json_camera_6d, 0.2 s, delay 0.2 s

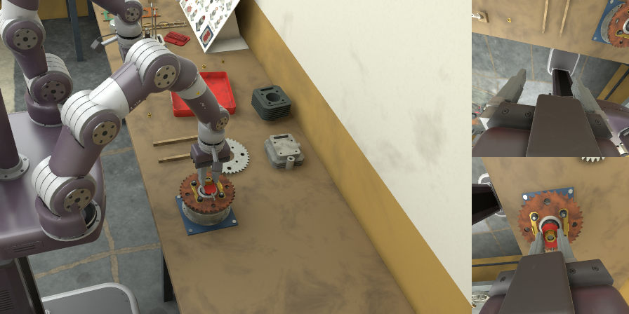R -75 59 1462, -9 72 69, 92 -21 33, 28. L -288 -213 1479, -8 72 69, 32 68 -66, 94. Base. Camera 1199, 9 -72 -69
{"right": {"position": [-0.075, 0.059, 1.462], "rotation": [-0.383, -0.666, 0.640, 0.920, -0.210, 0.332], "gripper": 0.028}, "left": {"position": [-0.288, -0.213, 1.479], "rotation": [0.943, -0.170, 0.285, 0.322, 0.678, -0.661], "gripper": 0.094}, "base": [0.000, 0.000, 0.000]}

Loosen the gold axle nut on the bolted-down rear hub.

{"right": {"position": [-0.076, 0.059, 1.463], "rotation": [0.509, -0.566, 0.649, 0.856, 0.411, -0.314], "gripper": 0.028}, "left": {"position": [-0.287, -0.213, 1.478], "rotation": [0.943, -0.171, 0.284, 0.322, 0.678, -0.661], "gripper": 0.094}, "base": [0.000, 0.000, 0.000]}
